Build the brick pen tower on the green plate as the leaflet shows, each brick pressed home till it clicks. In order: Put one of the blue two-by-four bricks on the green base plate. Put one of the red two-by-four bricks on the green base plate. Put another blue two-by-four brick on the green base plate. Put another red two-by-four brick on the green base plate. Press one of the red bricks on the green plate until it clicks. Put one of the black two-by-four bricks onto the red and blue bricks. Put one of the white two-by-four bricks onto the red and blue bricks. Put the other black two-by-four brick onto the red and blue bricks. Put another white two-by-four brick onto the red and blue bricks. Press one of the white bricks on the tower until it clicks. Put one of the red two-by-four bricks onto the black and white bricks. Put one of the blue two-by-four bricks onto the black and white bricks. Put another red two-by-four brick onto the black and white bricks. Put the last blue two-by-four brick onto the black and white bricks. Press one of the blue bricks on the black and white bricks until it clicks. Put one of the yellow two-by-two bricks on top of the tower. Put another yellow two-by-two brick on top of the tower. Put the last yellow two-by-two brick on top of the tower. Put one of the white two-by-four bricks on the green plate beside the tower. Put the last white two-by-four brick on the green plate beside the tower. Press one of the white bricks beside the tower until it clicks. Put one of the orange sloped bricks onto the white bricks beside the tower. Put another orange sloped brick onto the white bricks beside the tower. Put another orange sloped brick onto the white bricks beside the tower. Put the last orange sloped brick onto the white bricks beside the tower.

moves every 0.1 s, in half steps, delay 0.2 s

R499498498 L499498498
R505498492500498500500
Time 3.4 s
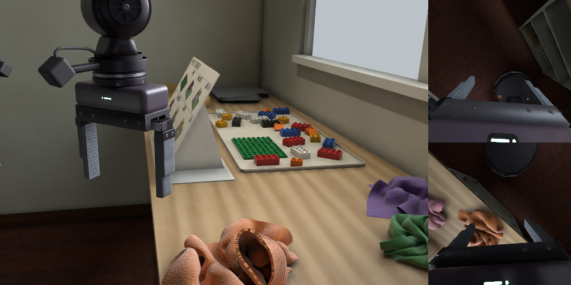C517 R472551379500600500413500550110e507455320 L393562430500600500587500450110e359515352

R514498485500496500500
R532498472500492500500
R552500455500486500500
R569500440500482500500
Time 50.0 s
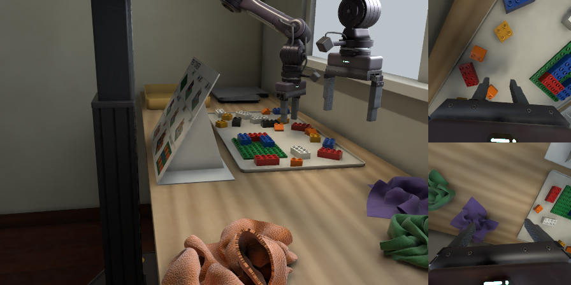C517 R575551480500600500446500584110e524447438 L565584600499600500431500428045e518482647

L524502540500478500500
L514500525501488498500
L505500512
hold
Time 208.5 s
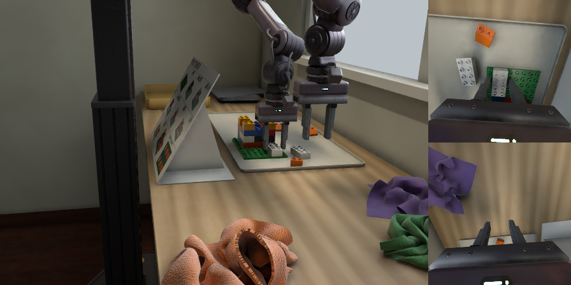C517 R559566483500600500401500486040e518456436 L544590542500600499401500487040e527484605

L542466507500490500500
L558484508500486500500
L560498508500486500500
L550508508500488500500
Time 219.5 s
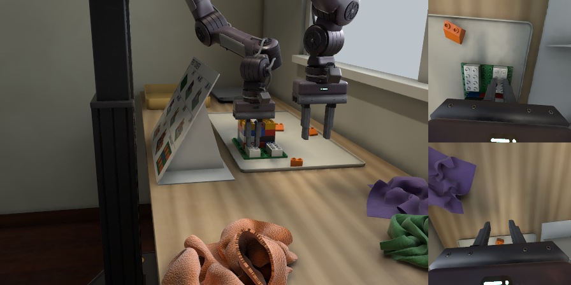C517 R559566483500600500401500486040e519456436 L528588541500600500401500487014e498509611

L499488504
L497478503
L495482503
hold
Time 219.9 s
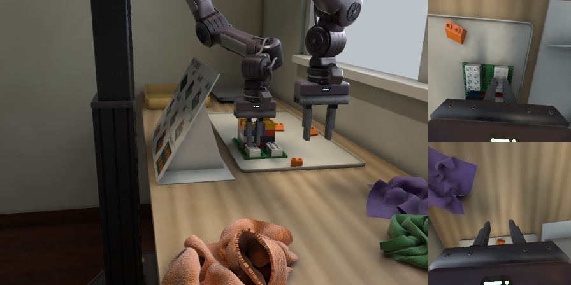C517 R560566483499600500401499486040e518457436 L529587541500600500401500487013e498510611

hold
L498498499
Le511494499
Le530484504
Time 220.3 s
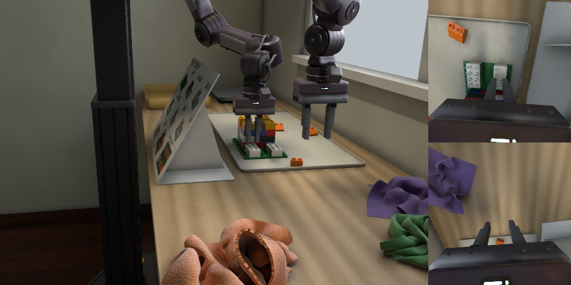C517 R559565483500600500401500486040e518456436 L528585541500600500401500487013e497510611

Le548474507
Le557466505
Le555462503
L498498499e554460499
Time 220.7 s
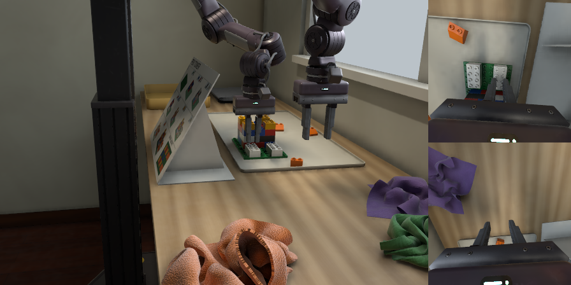C517 R559566483500600500401500486040e518456436 L528585541500600500401500487013e503507612

Le553458496
Le550454493
Le563438489
Le552442485
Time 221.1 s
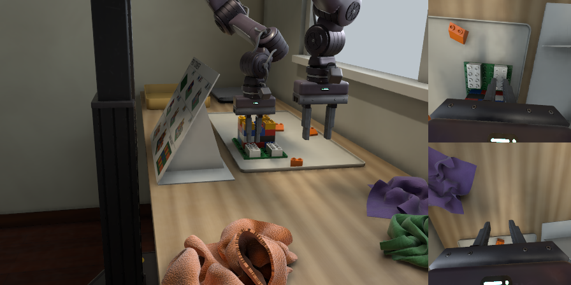C517 R559566483500600500401499486040e518456436 L529585541500600500401500487013e513500612

Le540450482
Le539448480
hold
L498500501
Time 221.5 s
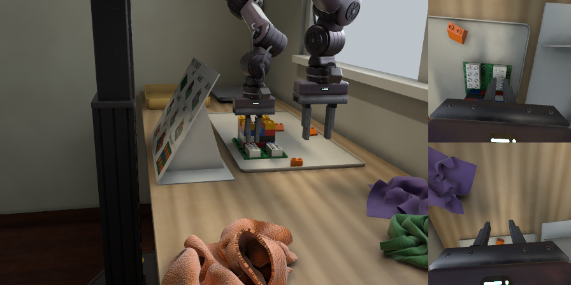C517 R559566483500600500401500486040e518456436 L528585541500600500401500487013e524488610

hold
hold
L498486501498500499532
L498472501
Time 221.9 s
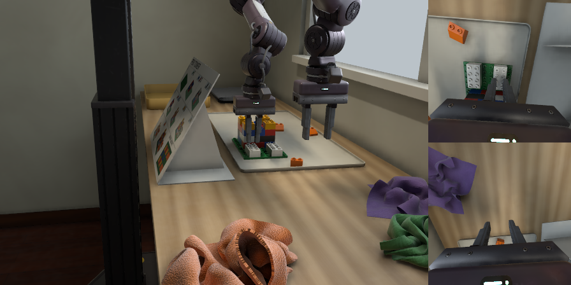C517 R559566483500600500401500486040e518456436 L528585541500600500401500487013e526486609

L499454504
L502440509
L510444530502502501500
L520458555502504501500e523456544
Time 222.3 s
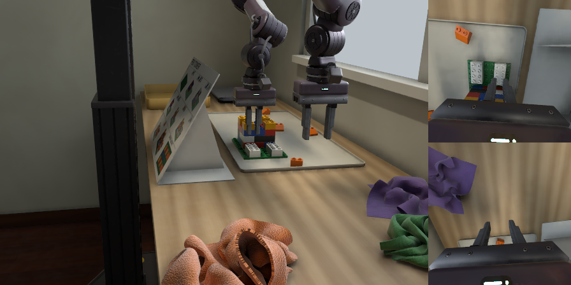C517 R559566483500600500401500486040e518456436 L528578541500600499401500486016e527484611

L529474576500506500500e524446563
L533488590500506500500e510460575
L534498595500506500500e497474578
L534504595500508500500e489478576
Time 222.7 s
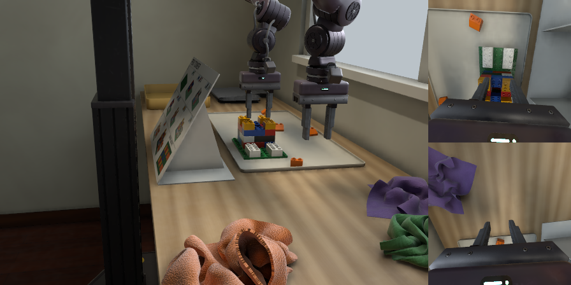C517 R559566483500600500401499486040e518456436 L534569554500600500401500490045e532475621

L534508593500508500500e485478570
L537508591500506500500e477486568
L536508593500506500500e474490565
L534508595500506500500e476484558
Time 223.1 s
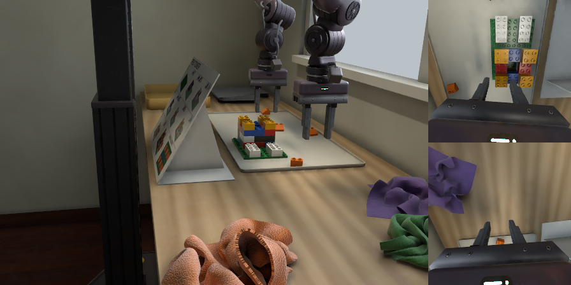C517 R559565483500600500401500486040e518456436 L542571575500600500400500495045e529470639

L534510593501506498500
L534514593500506500500
L533522590500506500500
L531528581501506498500
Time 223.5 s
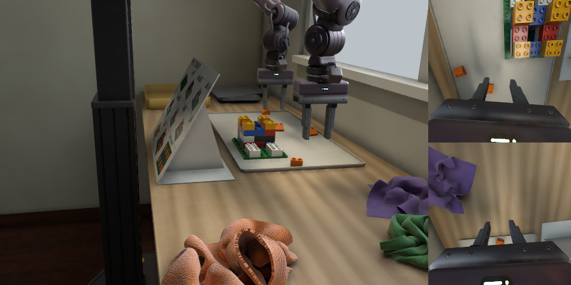C517 R559566483500600500401500486040e518456436 L551573596500600500400500500045e524466652

L522538562500506500500
L514542539
L505534518
L500522506501500498500
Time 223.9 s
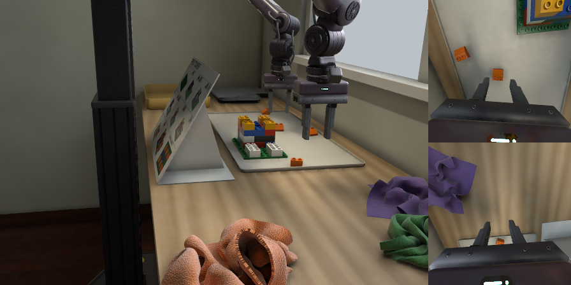C517 R559566483500600500401500486040e518456436 L557581612499600500400499505045e519466658

L498512501
hold
hold
hold
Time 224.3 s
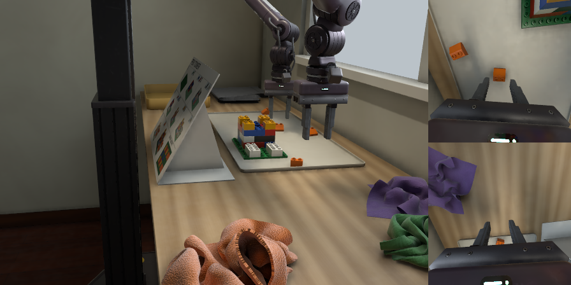C517 R559566483500600500401500486040e518456436 L558585613500600500400500505045e519469657

hold
L498508499500498500500
L498518499
L498526499500498500500
L499528502
